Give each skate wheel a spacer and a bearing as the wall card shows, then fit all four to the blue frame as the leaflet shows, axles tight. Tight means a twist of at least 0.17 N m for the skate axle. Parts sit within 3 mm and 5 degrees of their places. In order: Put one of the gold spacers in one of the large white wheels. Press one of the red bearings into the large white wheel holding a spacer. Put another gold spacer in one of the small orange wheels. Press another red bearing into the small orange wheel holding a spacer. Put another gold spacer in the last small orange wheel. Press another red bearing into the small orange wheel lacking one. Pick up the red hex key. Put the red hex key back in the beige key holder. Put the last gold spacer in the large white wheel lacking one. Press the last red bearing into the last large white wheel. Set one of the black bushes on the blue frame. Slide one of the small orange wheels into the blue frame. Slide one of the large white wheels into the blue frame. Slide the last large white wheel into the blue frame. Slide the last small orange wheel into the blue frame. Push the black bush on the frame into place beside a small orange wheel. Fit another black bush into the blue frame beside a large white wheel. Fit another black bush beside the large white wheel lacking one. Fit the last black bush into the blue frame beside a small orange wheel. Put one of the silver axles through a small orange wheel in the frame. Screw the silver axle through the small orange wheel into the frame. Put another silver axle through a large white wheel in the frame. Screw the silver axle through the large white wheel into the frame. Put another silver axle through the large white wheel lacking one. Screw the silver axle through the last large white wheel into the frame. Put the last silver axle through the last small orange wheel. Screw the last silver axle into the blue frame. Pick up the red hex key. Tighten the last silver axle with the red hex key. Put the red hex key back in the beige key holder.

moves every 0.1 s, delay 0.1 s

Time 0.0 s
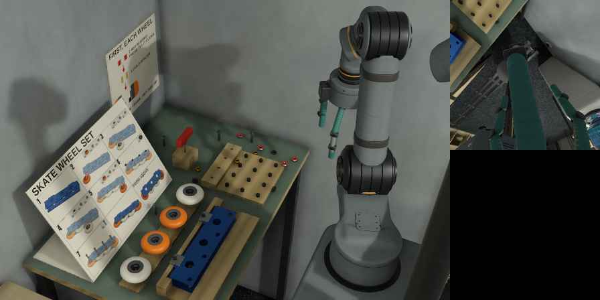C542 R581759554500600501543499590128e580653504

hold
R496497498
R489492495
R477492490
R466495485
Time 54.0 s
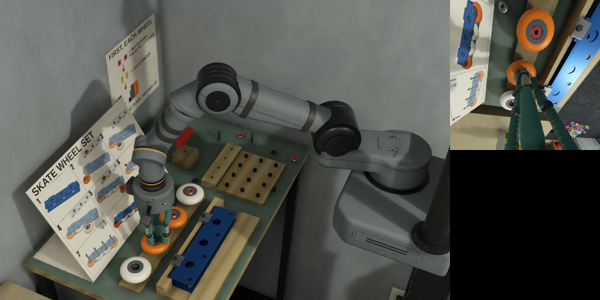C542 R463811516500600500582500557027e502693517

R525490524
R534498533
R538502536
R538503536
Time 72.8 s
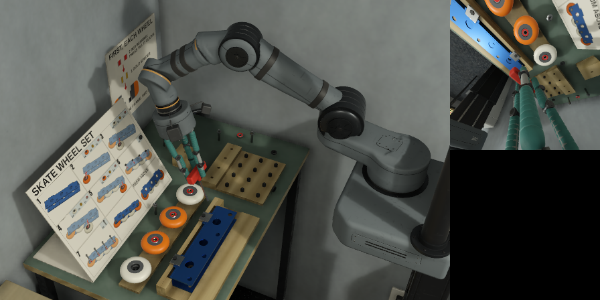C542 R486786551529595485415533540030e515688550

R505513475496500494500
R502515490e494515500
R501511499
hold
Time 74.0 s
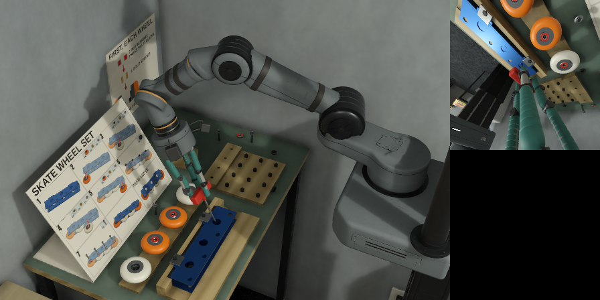C542 R489794540537590479418543539030e510695547

R504509498
R504507498
R502505498
R502504499
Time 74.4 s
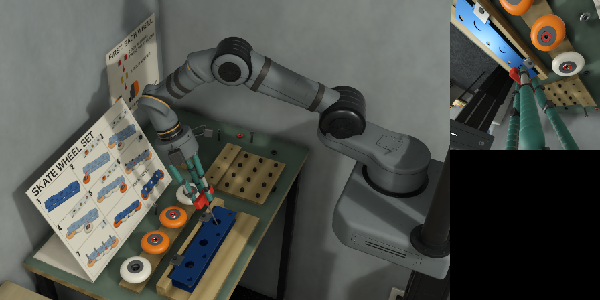C542 R491798539537590479418543538030e510697548

R502504499
R501503499
R501503499
hold
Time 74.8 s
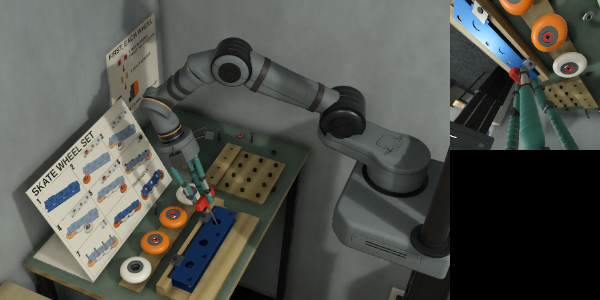C542 R491800539537590479418543538030e510697548

R501501500
hold
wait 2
R500501500499500499500
R500501501498500498500
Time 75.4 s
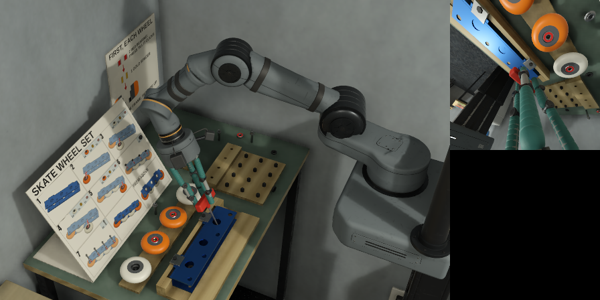C542 R492800539537590479418543538030e510697548

R500501501498500497500
R499501501498500497500
R500502500498500497500
R500501500498500497500
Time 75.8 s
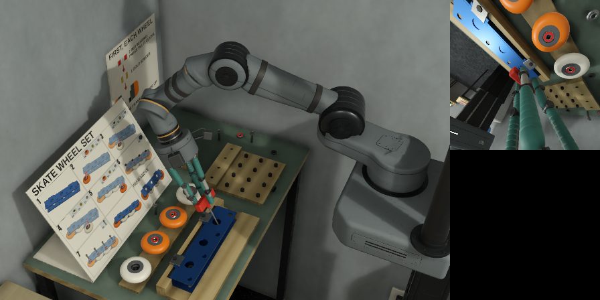C542 R492801539541588476420547537030e508701549

R500501500498500497500
R499502500498500497500
R500502500497500497500
R500502500497500497500
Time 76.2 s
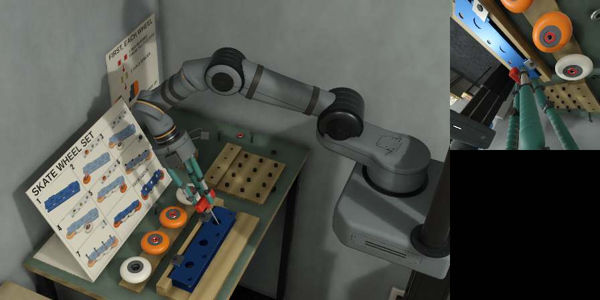C542 R492801539545585473422552535030e506705549

R500502501498501498500
R500501501499500498500
R500500500
hold
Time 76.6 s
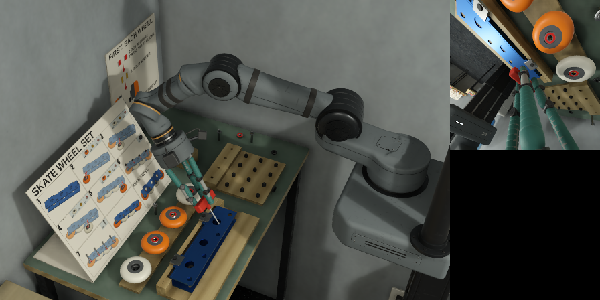C542 R492802540548583470424556534030e505710550

hold
hold
R500499501
R499497501
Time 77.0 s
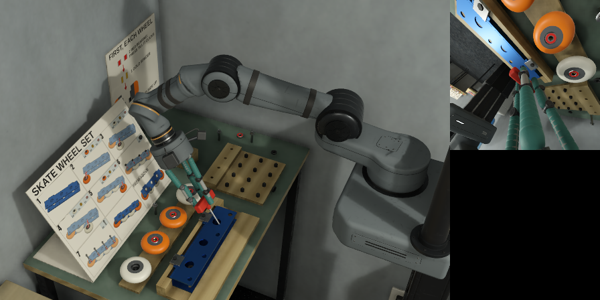C542 R491802539548583470424556534030e505710550

R498496501
R498496501
R497495502
R496493503
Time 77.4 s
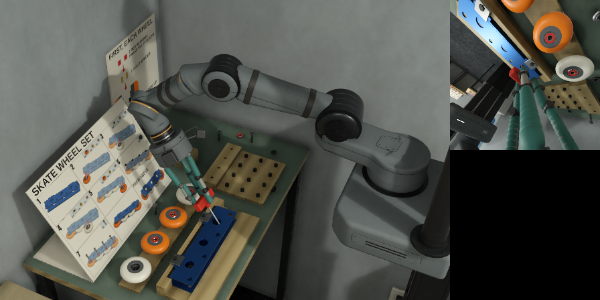C542 R491801540548583470424556534030e505710550

R495492503
R494491503
R494491503
R495491502
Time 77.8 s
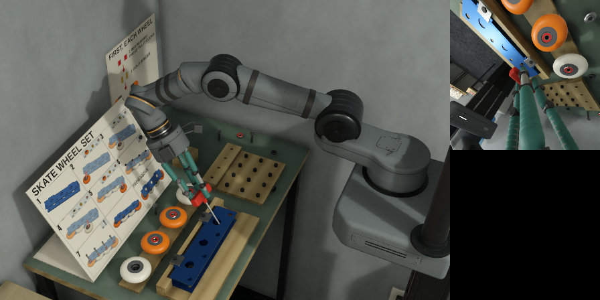C542 R489797541548583470424556534030e504710550

R496489494503496503500
R496488484507491507500
R495489469509488509500
R493492457510488508500
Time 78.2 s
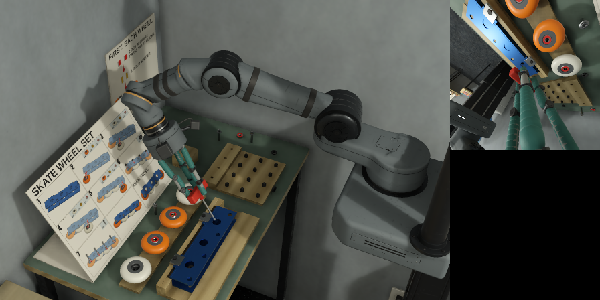C542 R486793539545586477420550531030e505703546

R491494451510488507500
R491496450509488507500
R491495450509488506500
R491495450510488506500
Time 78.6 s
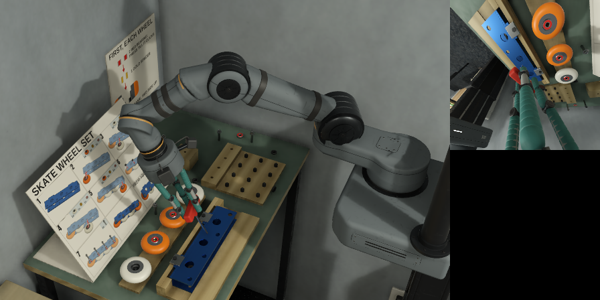C542 R483790519537593498410537522030e507693525

R491495449510488505500
R491496450510488504500
R491500455510488504500
R493504462511488504500
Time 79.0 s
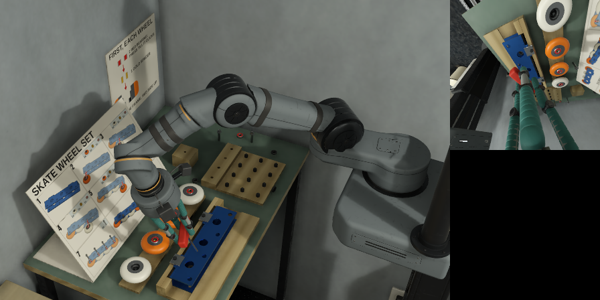C542 R479788497529594518404527510030e508693502

R495509475510489503500
R497512487508491503500
R498508496505494502500
hold
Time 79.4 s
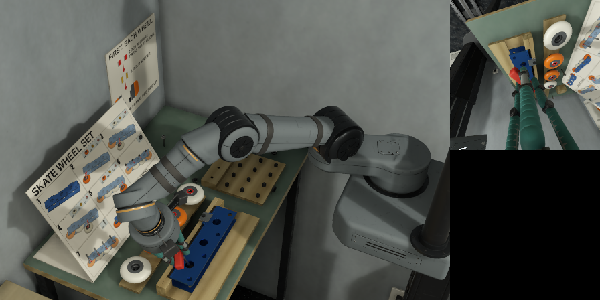C542 R477792485520591536402522498030e509699485

hold
R502503502
R503507504500500501500
R503509505
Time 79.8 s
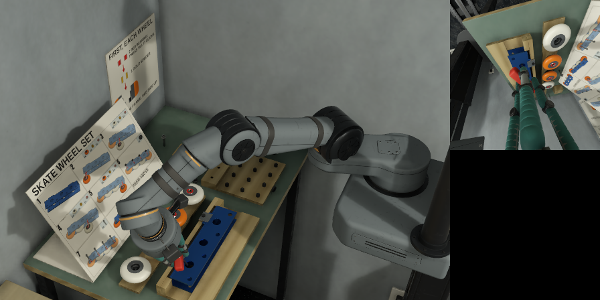C542 R477793485518591538402521496030e509700484

R503510505
R502510504
R502508503
R501506503
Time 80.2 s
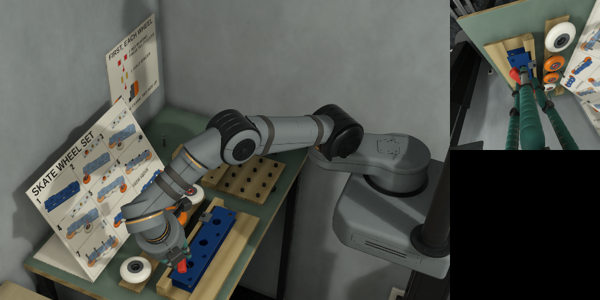C542 R478796487517591538402520496030e510701485

R501505502
R501504502
R501503501
R500503501e500504502
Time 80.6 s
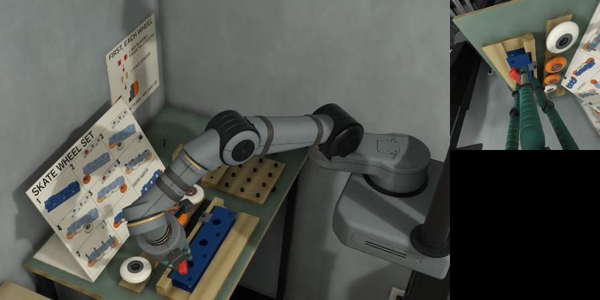C542 R479799488517591538402520496030e509702485

R500502501e500504502
R500501501501500499500e500503500
hold
R500501499502500499500
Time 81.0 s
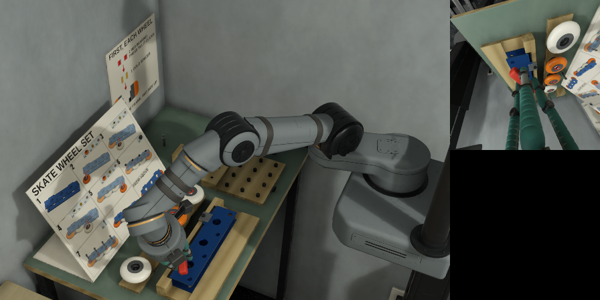C542 R479800488518591538402521496030e509703486

R500501500503500499500
R500501500504500498500
R500501500504500498500
R499502500504500498500
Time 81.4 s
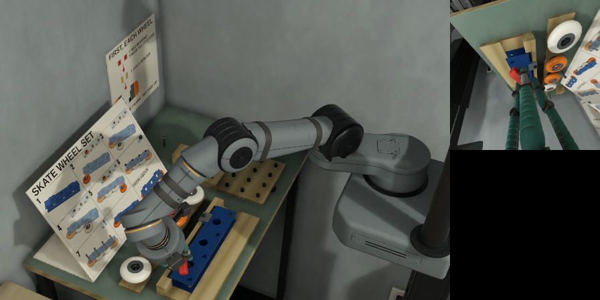C542 R479801488520589542403523497030e508705483

R500502501503500498500
R500502500503500499500
R500501501503500499500
R500501500503500499500
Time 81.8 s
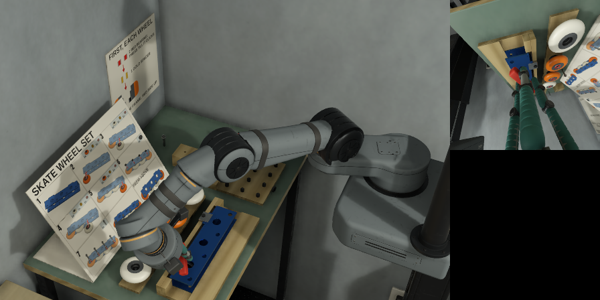C542 R479801488522586546403526499030e507709480

R499501500502500499500
hold
hold
hold
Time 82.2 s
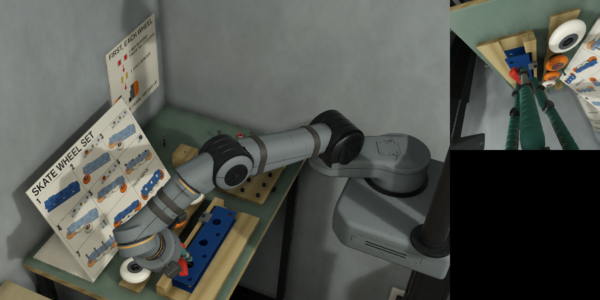C542 R479802488524584548404527499030e506712479

R500498500
R500497499
R499496498
R499496497
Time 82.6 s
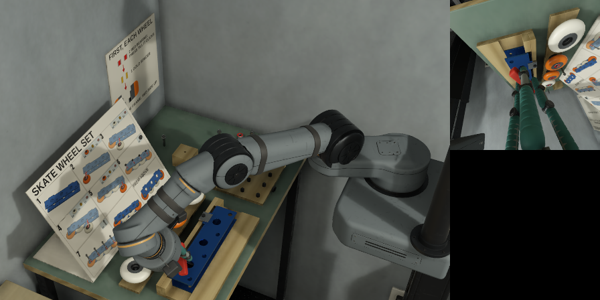C542 R479801488523584548404527499030e506711479

R498494496
R498492495
R498491495
R498490494
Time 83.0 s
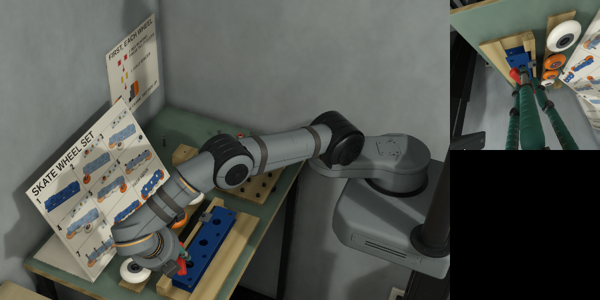C542 R478799487523584548404527499030e506710477

R497490494
R497491495501499500500
R499493497501493499500
R501494500502488498500
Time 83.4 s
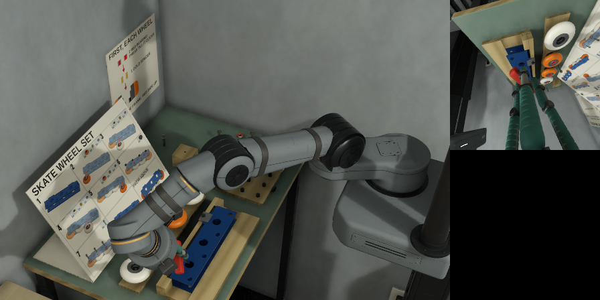C542 R477795484523584549404527499030e507709476

R504496503503485497500
R506498503503485497500
R508499502504485497500
R510500503504485497500
